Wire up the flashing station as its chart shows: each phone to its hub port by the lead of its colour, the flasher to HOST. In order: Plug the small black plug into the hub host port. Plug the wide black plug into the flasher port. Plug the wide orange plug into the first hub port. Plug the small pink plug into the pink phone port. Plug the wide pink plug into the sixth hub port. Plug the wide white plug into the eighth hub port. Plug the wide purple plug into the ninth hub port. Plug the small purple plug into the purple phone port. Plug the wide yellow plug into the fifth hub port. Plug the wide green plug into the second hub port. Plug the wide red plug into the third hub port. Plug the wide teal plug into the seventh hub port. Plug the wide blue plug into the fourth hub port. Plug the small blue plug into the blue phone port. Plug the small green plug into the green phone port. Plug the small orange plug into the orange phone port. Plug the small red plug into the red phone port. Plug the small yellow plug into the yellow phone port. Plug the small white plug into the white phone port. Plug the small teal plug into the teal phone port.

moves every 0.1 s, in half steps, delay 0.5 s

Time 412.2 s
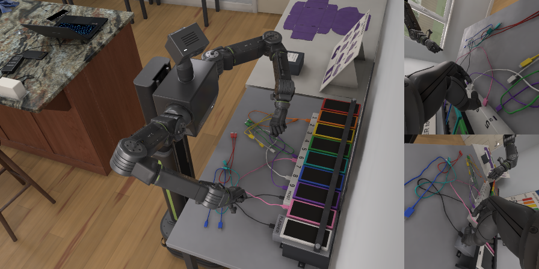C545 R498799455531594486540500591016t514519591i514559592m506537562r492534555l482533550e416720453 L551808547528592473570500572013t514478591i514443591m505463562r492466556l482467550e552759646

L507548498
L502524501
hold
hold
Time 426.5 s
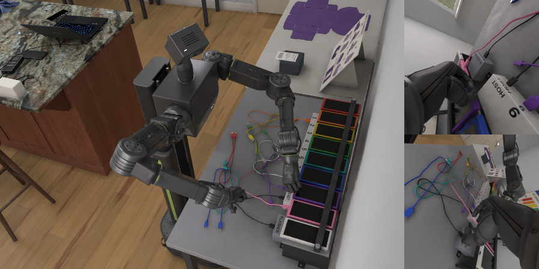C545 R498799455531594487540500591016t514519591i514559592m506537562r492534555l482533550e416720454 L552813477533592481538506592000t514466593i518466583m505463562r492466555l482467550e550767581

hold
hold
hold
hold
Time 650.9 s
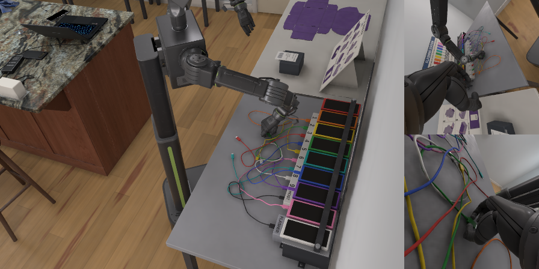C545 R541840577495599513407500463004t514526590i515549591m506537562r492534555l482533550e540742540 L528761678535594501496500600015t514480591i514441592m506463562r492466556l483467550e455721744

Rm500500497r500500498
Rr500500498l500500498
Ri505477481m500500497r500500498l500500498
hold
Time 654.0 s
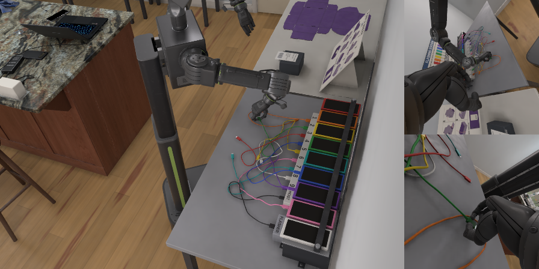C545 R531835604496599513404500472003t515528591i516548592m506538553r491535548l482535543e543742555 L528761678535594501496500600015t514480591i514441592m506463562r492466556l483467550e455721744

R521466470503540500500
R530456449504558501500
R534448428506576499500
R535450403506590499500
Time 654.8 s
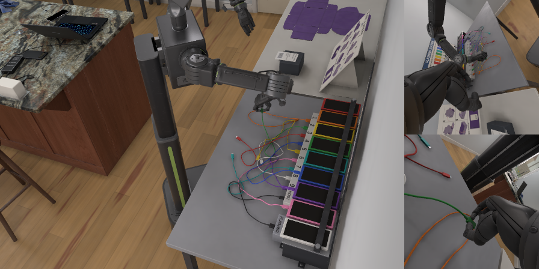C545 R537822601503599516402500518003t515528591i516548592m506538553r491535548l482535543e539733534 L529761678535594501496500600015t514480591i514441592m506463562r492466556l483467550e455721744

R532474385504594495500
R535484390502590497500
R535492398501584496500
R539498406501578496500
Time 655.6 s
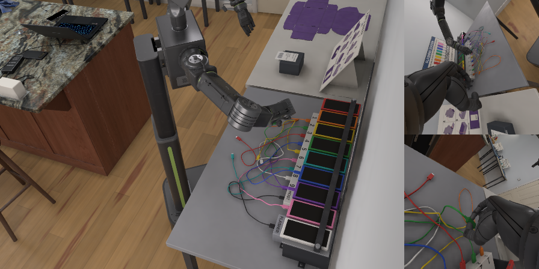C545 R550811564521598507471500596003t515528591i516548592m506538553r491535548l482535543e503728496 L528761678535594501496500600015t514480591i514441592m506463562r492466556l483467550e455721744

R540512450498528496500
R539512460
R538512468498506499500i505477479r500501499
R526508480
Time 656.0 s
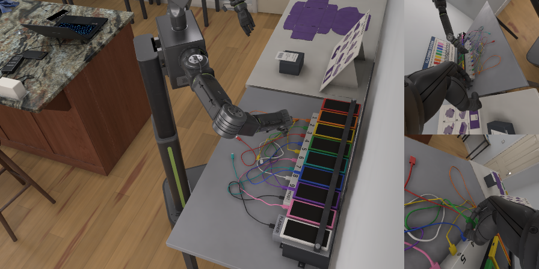C545 R557811549524597498511499599003t515528591i516548592m506538553r491535548l482535543e494729492 L528761678535594501496500600015t514480591i514441592m506463562r492466556l483467550e455721744

hold
hold
hold
hold
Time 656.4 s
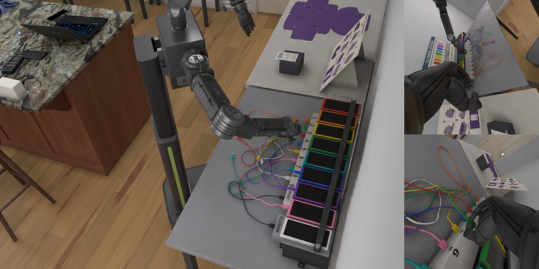C545 R563813541524597494527500596003t515528591i516548592m506538553r491535548l482535543e495729493 L529761678535594501496500600015t514480591i514441592m506463562r492466556l483467550e455721744

hold
hold
hold
hold
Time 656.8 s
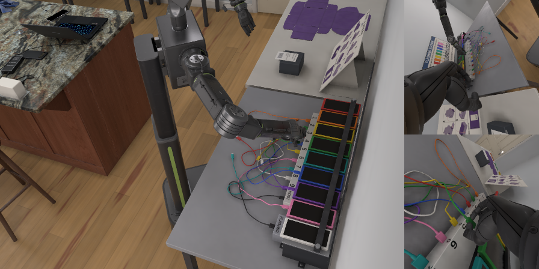C545 R566814539524597494527500596003t515528591i516548592m506538553r491536547l482535543e497729493 L529761678534594501496500600015t514480591i514441592m506463562r492466556l483467550e455721744

R498500503
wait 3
R509498502
R518498504
R525498507
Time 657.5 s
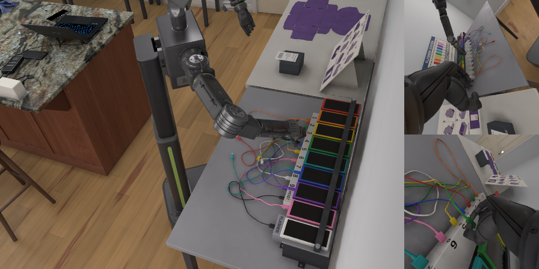C545 R566815539524597493527500596003t515528591i516548592m506538553r491536547l482535543e497729493 L528761678535594501496500600015t514480591i514441592m506463562r492466556l483467550e455721744

R527498508
R519498505
hold
R502498501
hold
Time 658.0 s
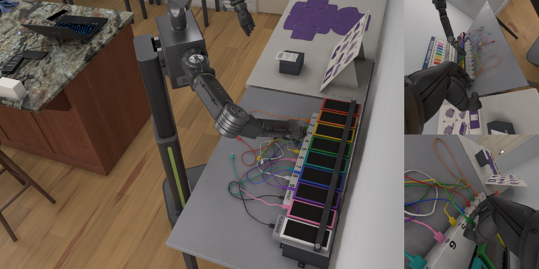C545 R568815540524597494527500596003t515528591i516548592m506538553r491536547l482535543e499729494 L528761678535594501496500600015t514480591i514441592m506463562r492466556l483467550e455721744

hold
hold
R505498497497500498500
R511498493495498496500
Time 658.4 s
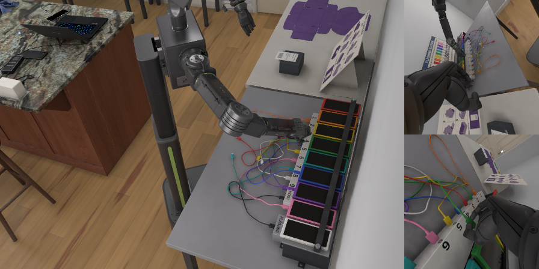C545 R571815540524597493527500596003t515528591i516548592m506538553r491536547l482535543e501729495 L529761678535594501496500600015t514480591i514441592m506463562r492466556l483467550e455721744

R515498491494498495500
R515500491493498492500
R511500493
R507500495
R505498497
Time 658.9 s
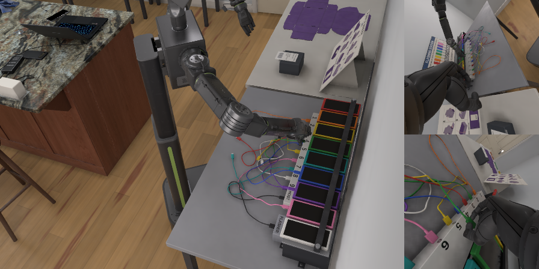C545 R572814540525596492527501596003t515528591i516548592m506538553r491536547l482535543e502729495 L529761678535594501496500600015t514480591i514441592m506463562r492466556l483467550e455721744

R502498497
R501500496500502503500
R499502494501504506500
R499502494500506510500t502524483i505477479
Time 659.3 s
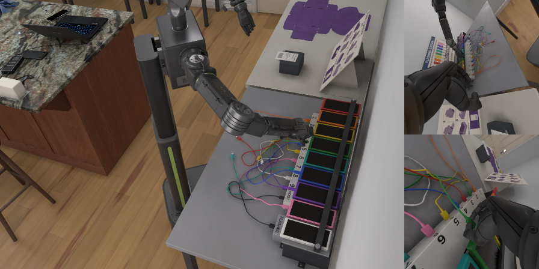C545 R575815538528595490526503597003t515528591i516548592m506538553r491536547l482535543e503730496 L529761678534594501496500600015t514480591i514441592m506463562r492466556l483467550e455721744

R501500496499510514500
R504496498491514521500
R507492501485516526500
R509488502484510520500
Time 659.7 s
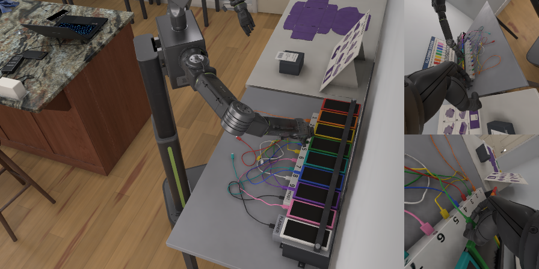C545 R575815538527596490527503596003t515528591i516548592m506538553r491536547l482535543e503730496 L528761678535594501496500600015t514480591i514441592m506463562r492466556l483467550e455721744

R507490501491502511500
R507496498511496499500
R507502495526494493500
R509504495530504488500
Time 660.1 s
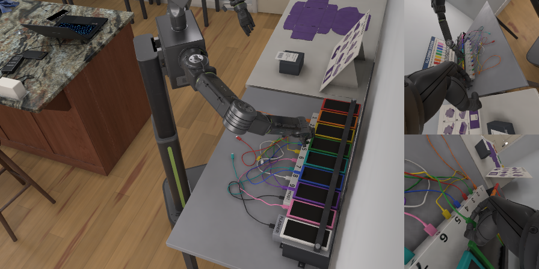C545 R575815538516598485532509594002t514528591i516548592m506538553r491536547l482535543e506729498 L528761678535594501496500600015t514480591i514441592m506463562r492466556l483467550e455721744

R509502495523512490500
R510496497504508498500
R510494497486502504500
R510494497486498504500
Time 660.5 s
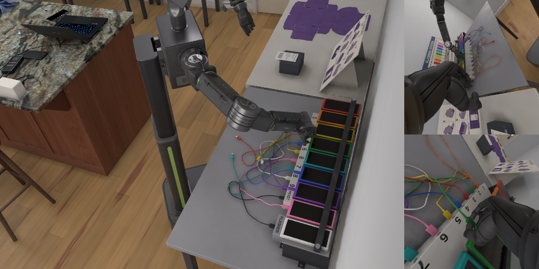C545 R575814538512598487531508595003t515528591i516548591m506538553r491536547l482535543e507729498 L528761678535594501496500600015t514480591i514441592m506463562r492466556l483467550e455721744

R509498495497502500500
hold
hold
hold
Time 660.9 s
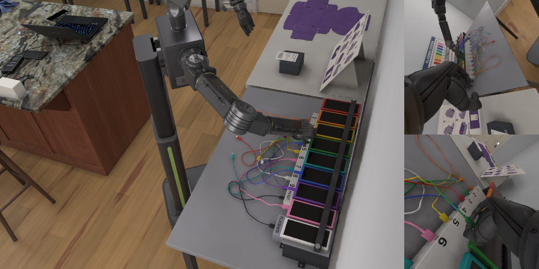C545 R576814538514599492534502594003t516528591i516548591m506538553r491536547l482535543e506730498 L528761678535594501496500600015t514480591i514441592m506463562r492466556l483467550e455721744

R509500495501500498500
hold
hold
R507498495
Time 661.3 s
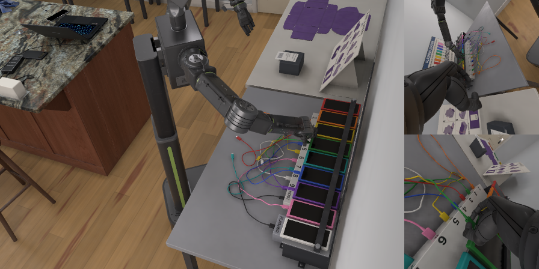C545 R576814538514599491535504594003t517528591i516548591m506538553r491536547l482535543e507730498 L528761678535594501496500600015t514480591i514441592m506463562r492466556l483467550e455721744

R507498495499500502500
R507498495493496502500
R508498496488496506500
R508496496481496508500
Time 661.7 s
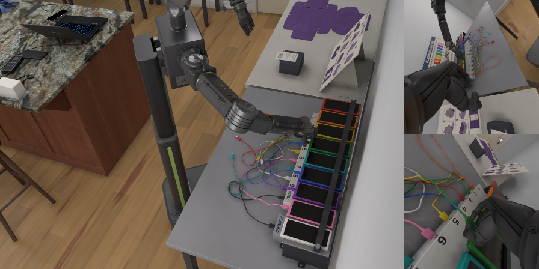C545 R576814538514599491535503594003t517528591i516548591m506538553r491536547l482535543e507730498 L528761678535594501496500600015t514480591i514441592m506463562r492466556l483467550e455721744

R508494496484500508500
R508494496489500504500
R507498495507500498500
R505504494531500486500
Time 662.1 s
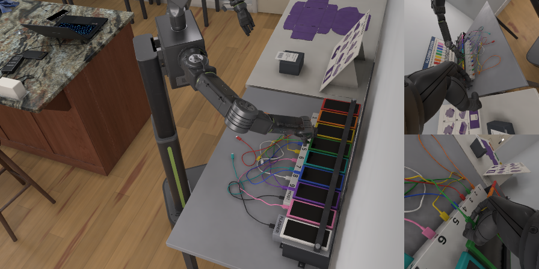C545 R576814538513599488533507594003t517528591i516548591m506538553r491536547l482535543e507729498 L528761678535594501496500600015t514480591i514441592m506463562r492466556l483467550e455721744

R506506492540500481500
R507504491
hold
R509496495498502499500
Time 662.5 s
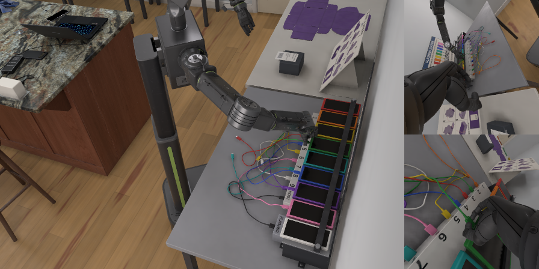C545 R576814538510598483532513594003t517528591i516548591m506538553r491536547l482535543e509729499 L528761678535594501496500600015t514480591i514441592m506463562r492466556l483467550e455721744

R509496495493502502500
R509496495
hold
hold
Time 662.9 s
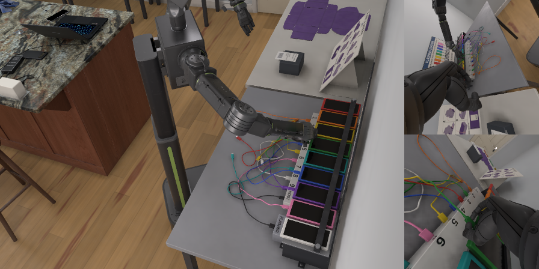C545 R576814538518598500532495594003t517528591i516548591m506538553r491536547l482535543e506732497 L528760678535594501496500600015t514480591i514441592m506463562r492466556l483467550e455721744

hold
R502498497t500519488i504481486
R501498498t499507497i501493496
R500498500t500499500i500501500
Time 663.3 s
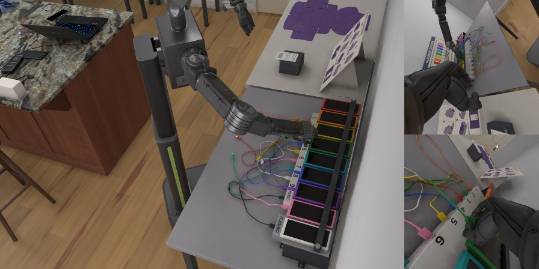C545 R577814538516599497533498594003t517528591i516548591m506538553r491536547l482535543e506731498 L528761678535594501496500600015t514480591i514441592m506463562r492466556l483467550e455721744

R497498500
R490500503499504502500t500498500i500502500
R479500507499508502500t500498500i500503500
R474498510496512502500t499494500i499506500m500500501r500499501l500500501
R470498512497512500500t498495499i499507500m500499505l501498502
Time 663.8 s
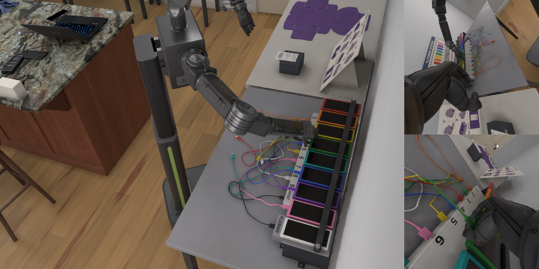C545 R577814538516599496533498594003t517527591i516548591m506538553r491536547l482535543e506731498 L528761678535594501496500600015t514480591i514441592m506463562r492466556l483467550e455721744

R478498508499508502500t498497499i499505500m500498506r500499505l500499504
R488498506t498500500m500499506r500499504l500499503
Rm500500505
Rr500498503l500500503
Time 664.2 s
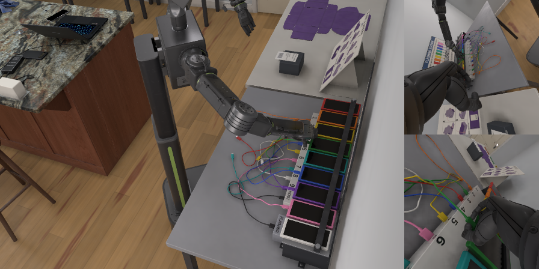C545 R576814538516599495536499593007t517525591i516551591m506538553r491536547l482535543e504730496 L529761678534594501496500600015t514480591i514441592m506463562r492466556l483467550e455721744

Rr500499503
hold
Rt500505500i500496501r500501502l501500502
R498498503
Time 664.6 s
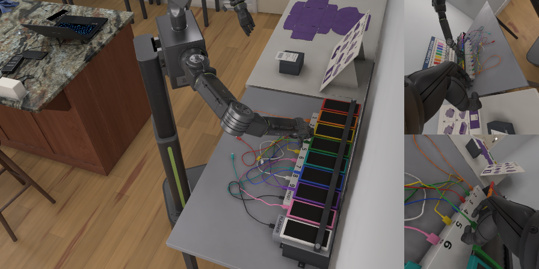C545 R573814539515599494540500592013t515521590i515557591m506536559r492534551l482533546e502730496 L528761678535594501496500600015t514480591i514441592m506463562r492466556l483467550e455721744

Ri500495500
Ri501494500
Rt500501500i501494500
Rt500501500i501495500
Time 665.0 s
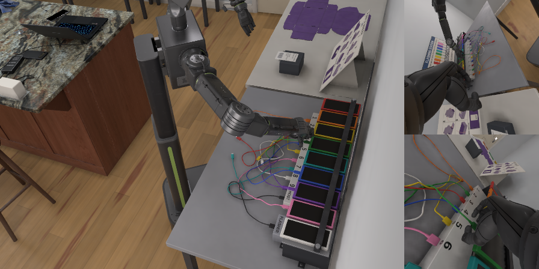C545 R573814540515599494540500592013t515522591i515557591m506536562r492533554l482533549e502730496 L529761678534594501496500600015t514480591i514441592m506463562r492466556l483467550e455721744

Rt500502500i501494500
Rt500503500i501495500
Rt500504499i500496499
Rt500505499
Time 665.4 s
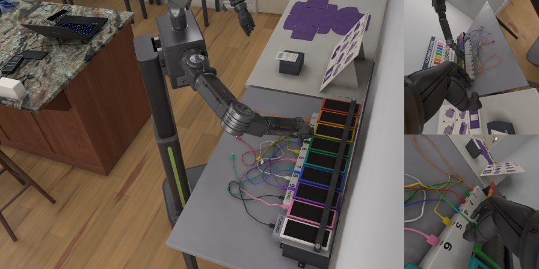C545 R573814540515599494540500592004t515527591i515550592m506536562r492534555l482533550e503730496 L529761678534594501496500600015t514480591i514441592m506463562r492466556l483467550e455721744

R498498499t500502499i500497498
R500498497t501509495i502491494m500500499r500500498l500500498
R505498497t502514491i504485489m500500497
R509496495t502516490i504484488r500500497
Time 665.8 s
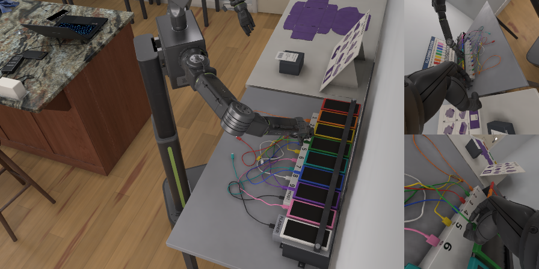C545 R573814540515599494540500592000t515529591i516544592m506537562r492534555l482533550e503730496 L528761678535594501496500600015t514480591i514441592m506463562r492466556l483467550e455721744

R512496494m500500497l501500498
R515498494m500500497r500500498
R516500492r500500498l501500498
Rt501516491m500500497r500500498l500500498
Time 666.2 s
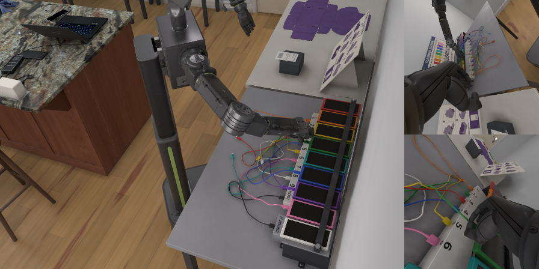C545 R573814540514599494540500592000t515531590i516543592m506537561r492534554l482533549e503730496 L528761678535594501496500600015t514480591i514441592m506463562r492466556l483467550e455721744

R512498491
R512498491m500500498r500500498l500500498
Rm500500498r500500498
hold
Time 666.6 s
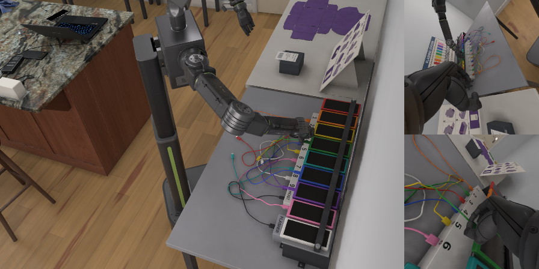C545 R573814540514599494539500592000t516531590i516543591m506537557r492534552l483533547e504730497 L528760678535594501496500600015t514480591i514441592m506463562r492466556l483467550e455721744

hold
R505498497t500514492i503487490r500501500
R500498500t499505497i501497495m499500503r500500502l500500501
R497498500500500500500t498495501i499509499m499501506r499501505l500500504
R494496501t498491501i498514500r500500505l500499504
R485484506t497490501i498514501m500500504r500500504
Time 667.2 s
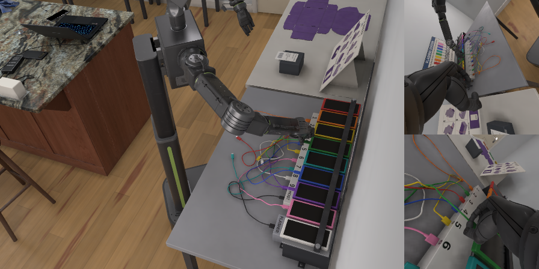C545 R573814540514599494539500592000t517531590i516543592m506537554r492533549l482533544e504730497 L528760678535594501496500600015t514480591i514441592m506463562r492466556l483467550e455721744

R473470515t498491501i499508501m500500502
R456460537500498500500t499496500i500502500m500500502r500500502l500500502
R446458562501494498500t500500501m500500502
R438470591500490497500t500502500i500499500
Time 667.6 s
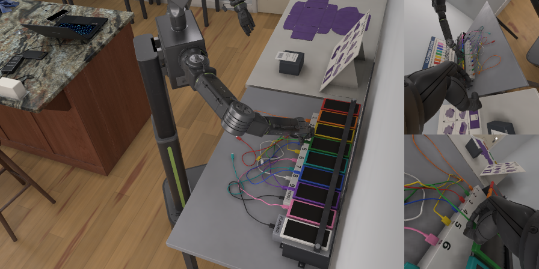C545 R574814539514599494540500592003t516528590i515550590m505537558r492534553l482533547e503730496 L529761678534594501496500600015t514480591i514441592m506463562r492466556l483467550e455721744

R437484616500486497500
R439510630500484497500
R441534634500482497500
R447560629500482497500
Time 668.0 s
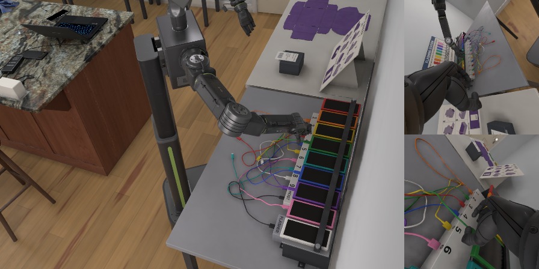C545 R568809544515599494539500592014t514520591i514557591m505537561r492534555l482532550e498729494 L528761678535594501496500600015t514480591i514441592m506463562r492466556l483467550e455721744

R450578621501482496500
R457586613501482496500
R460586603502484497500
R467570584502488497500
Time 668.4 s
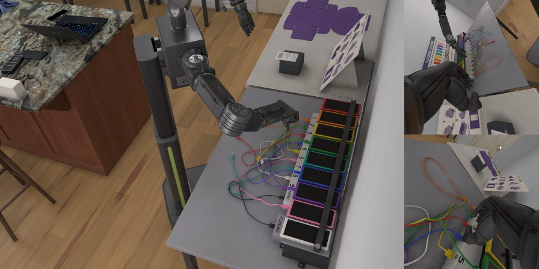C545 R558810564517598494531501595012t514522591i514557591m505537562r492534556l482533550e503729496 L528761678534594501496500600015t514480591i514441592m506463562r492466556l483467550e455721744

R475552561501492498500
R486530534
R493514515
R498504503501498498500
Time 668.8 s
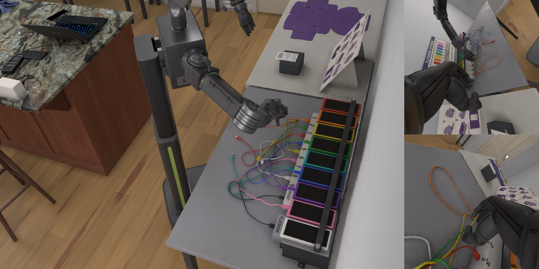C545 R551823583519598495521501598012t514522591i514557591m505537562r492534556l482533550e516739505 L529761678534594501496500600015t514480591i514441592m506463562r492466556l483467550e455721744

hold
hold
hold
hold
